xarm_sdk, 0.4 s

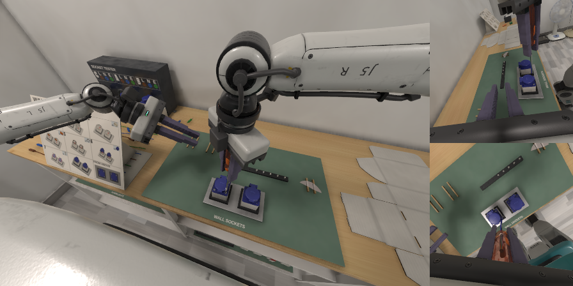R 344 51 221, 1 1 -100, -69 -73 -1, 25. L 430 187 216, 26 -79 -55, -96 -18 -19, 20. Base. Camera 145 24 545, 64 21 -74, 31 -95 0
right.set_servo_cartesian([343.6, 51.1, 220.8, -179.3, -0.1, -43.4])
right.set_gripper_position(164)
left.set_servo_cartesian([430.3, 187.3, 215.6, -161.1, -54.4, -94.7])
left.set_gripper_position(132)
base.move(0.0, 0.0, 0.0)

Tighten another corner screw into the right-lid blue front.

right.set_servo_cartesian([345.3, 51.8, 220.9, -180.0, 0.2, -32.1])
right.set_gripper_position(0)
left.set_servo_cartesian([430.8, 187.4, 215.3, -161.2, -54.4, -94.6])
